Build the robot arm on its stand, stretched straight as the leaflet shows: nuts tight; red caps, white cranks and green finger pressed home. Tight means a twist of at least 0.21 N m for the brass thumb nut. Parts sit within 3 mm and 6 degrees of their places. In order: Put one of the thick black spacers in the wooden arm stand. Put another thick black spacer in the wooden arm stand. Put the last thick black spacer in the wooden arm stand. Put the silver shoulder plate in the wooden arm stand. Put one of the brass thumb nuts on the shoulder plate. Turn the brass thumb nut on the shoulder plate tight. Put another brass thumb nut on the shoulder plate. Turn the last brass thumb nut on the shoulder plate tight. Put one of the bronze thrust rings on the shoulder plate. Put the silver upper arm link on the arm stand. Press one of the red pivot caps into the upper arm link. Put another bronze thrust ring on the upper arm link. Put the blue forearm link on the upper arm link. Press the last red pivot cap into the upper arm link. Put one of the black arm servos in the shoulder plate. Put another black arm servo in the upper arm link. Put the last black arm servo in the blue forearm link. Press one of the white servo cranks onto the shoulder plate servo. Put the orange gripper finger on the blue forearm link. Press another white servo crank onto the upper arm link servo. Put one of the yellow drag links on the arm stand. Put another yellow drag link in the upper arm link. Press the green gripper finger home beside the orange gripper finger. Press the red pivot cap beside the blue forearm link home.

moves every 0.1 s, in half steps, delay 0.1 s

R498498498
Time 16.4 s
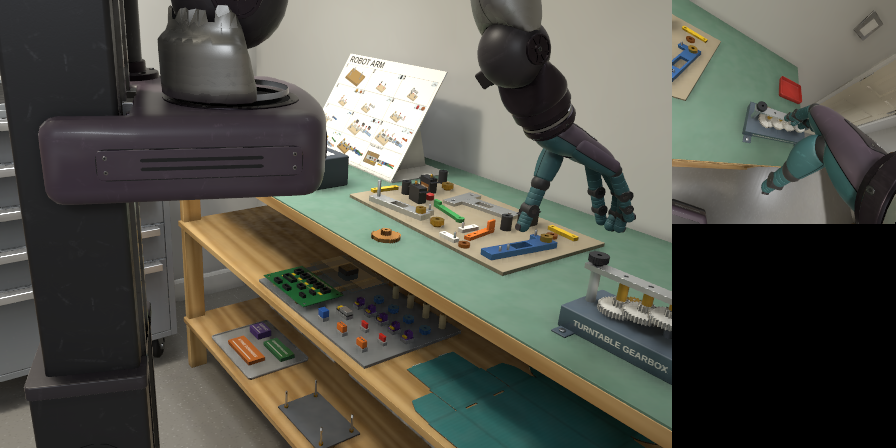C521 R578565435500600500597500524096t515488623i521606624m504606625r487607622l472604602e526430427

B500502501
B500507502
B500515505
B500522507
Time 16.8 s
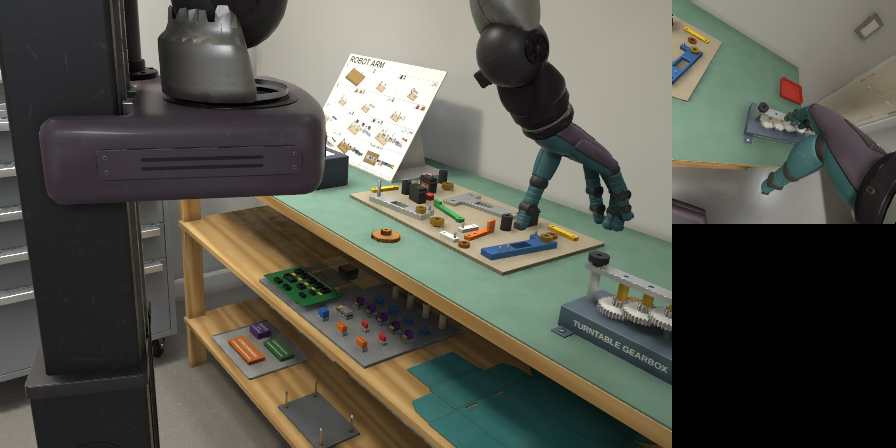C521 R578565437500600500597500525096t515488623i521606624m504606625r487607622l472604602e525430429

B500529510
B499536512
B499543514
B499548516
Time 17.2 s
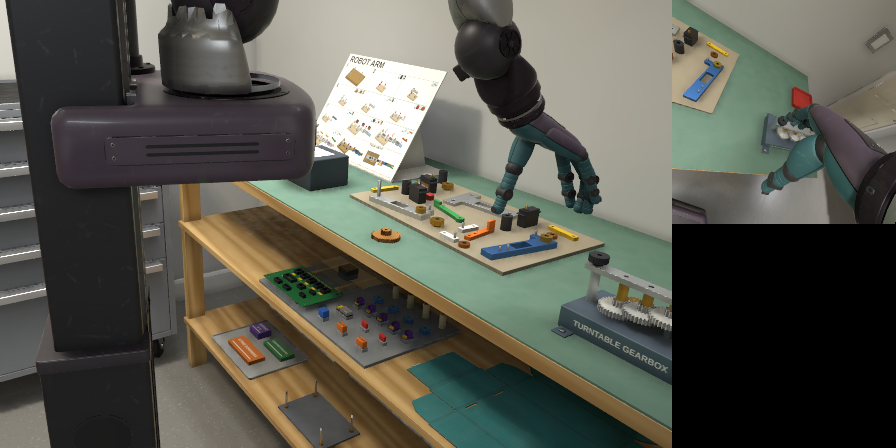C521 R573565454500600500596500528096t515488623i521606624m504606625r487607622l472604602e522430442

B499553518
B499557519
R498500500 B499562520
B499565522
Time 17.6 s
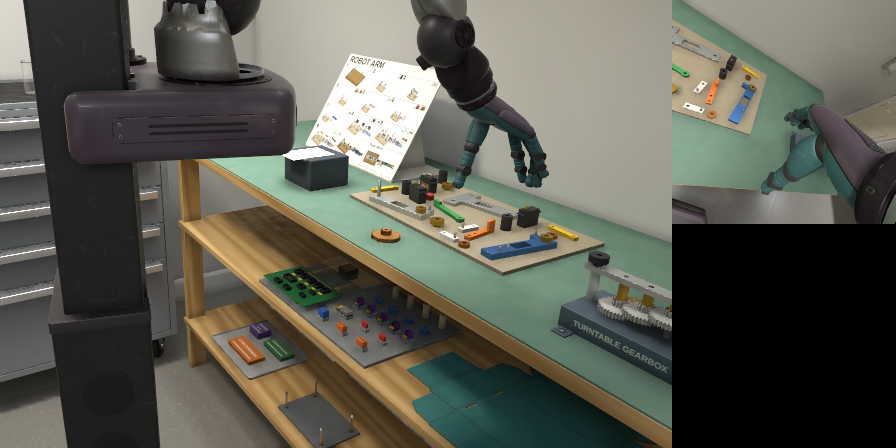C521 R564565482500600500594500533096t515488623i521606624m504606625r487607622l472604602e514430467

B498568523
B498569523
B498571523
B499571524
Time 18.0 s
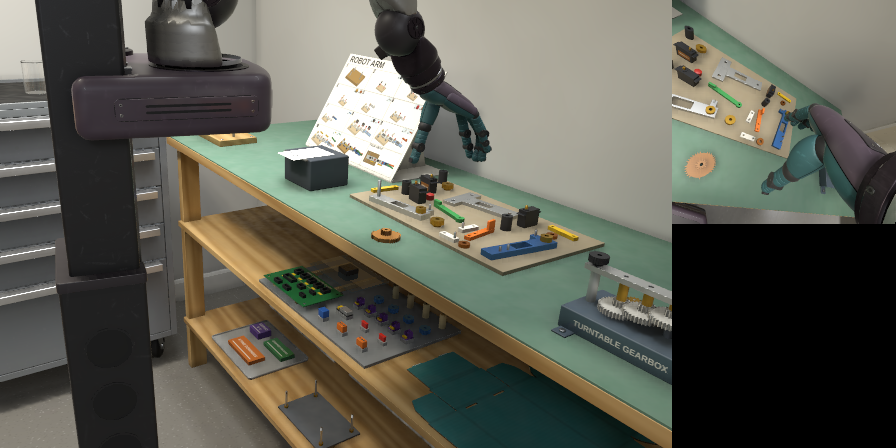C521 R551565518500600500592500539096t515488623i521606624m504606625r487607622l472604602e502430498

B499570524
B498569523
B498567522
B499565522
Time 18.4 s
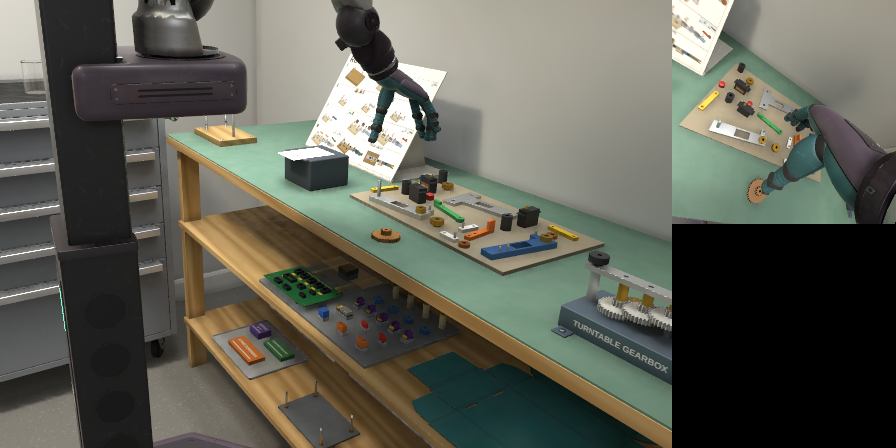C521 R534566553500600500589500546096t515488623i521606624m504606625r487607622l472604602e487430530

B499561521
B499557519
B499552517
B499546515
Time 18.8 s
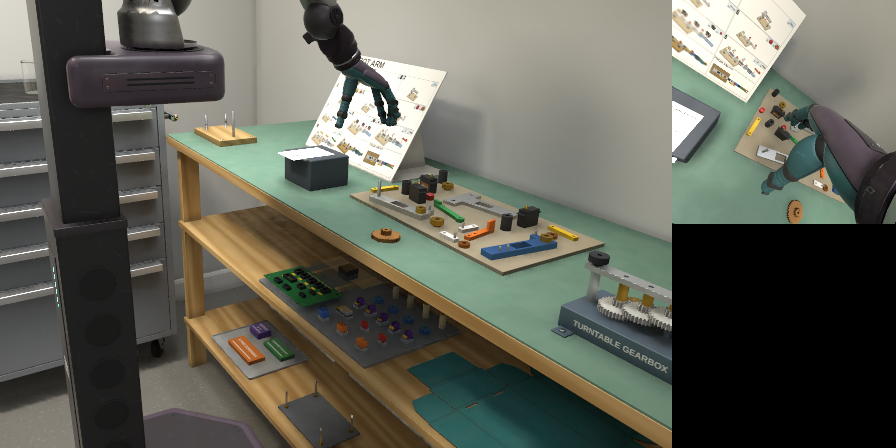C521 R518565583500600500586500551096t515488623i521606624m504606625r487607622l472604602e472430558

B499540514
B499534512
B500528509
B500521506
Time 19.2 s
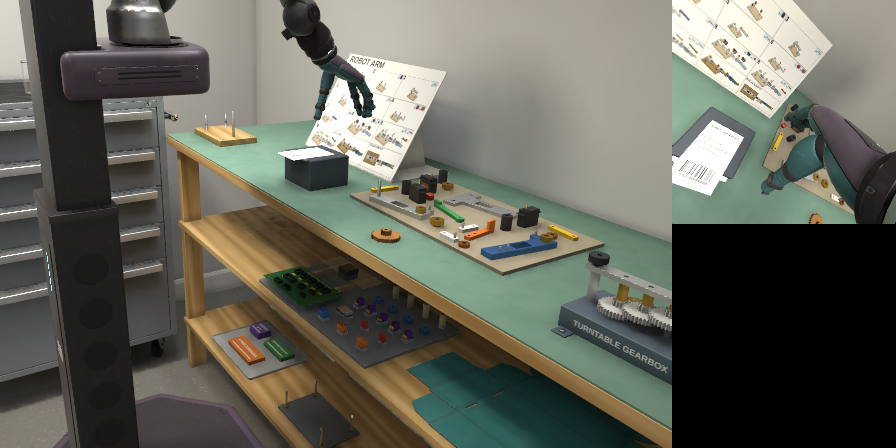C521 R507565601500600500584500554096t515488623i521606624m504606625r487607622l472604602e461430575

B500514504
hold
hold
hold
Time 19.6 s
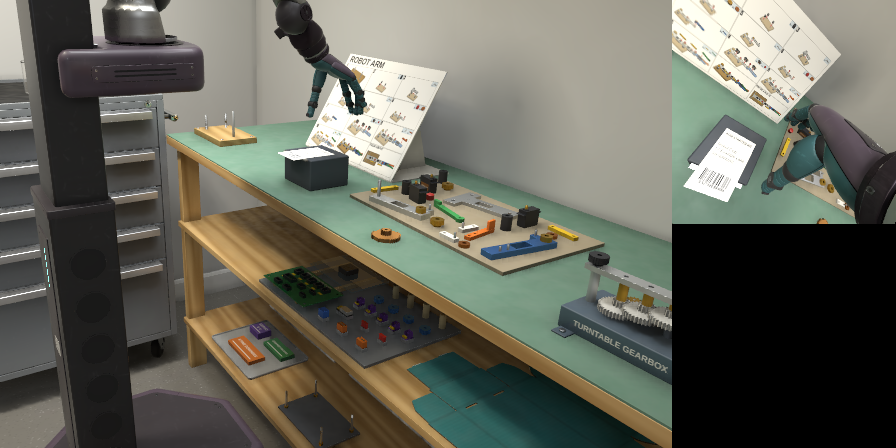C521 R504565606500600500583500555096t515488623i521606624m504606625r487607622l472604602e457430581

hold
hold
hold
hold
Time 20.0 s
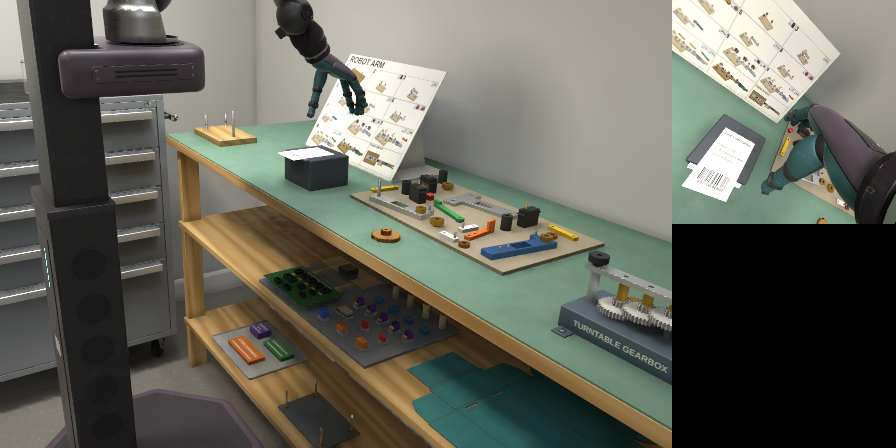C521 R504565606500600500583500555096t515488623i521606624m504606625r487607622l472604602e457430581

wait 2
Ri501500500r500495501
Rm501500500r500472499l501485506
Ri502500500m502500500r501440477l505454502
Rr502442452l507437477
